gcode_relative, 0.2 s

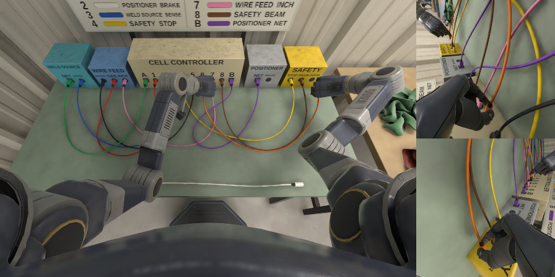R 611 -464 58, 70 -21 -68, 1 96 -29, 2, tips 16 35 124, 15 60 126, 7 45 63, -10 42 56, -22 42 51. L 610 18 59, 70 13 -70, -1 98 18, 2, tips 16 -35 124, 16 -59 126, 7 -45 63, -10 -43 56, -22 -42 51. Base. Head 0 63. Camera 98 -2 620, 45 0 -89, 0 -100 0

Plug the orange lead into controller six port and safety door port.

T1 G91 G1 X15.9 Y0.1 Z-3.9 A0.1 B0.2 C0.6 S0.5
T1 M100 (index) 0.0 -1.0 0.0
T1 M100 (ring) 0.1 0.9 -0.4
T2 G91 G1 X16.4 Y0.1 Z-3.1 A-0.1 B0.1 C-0.2 S0.3
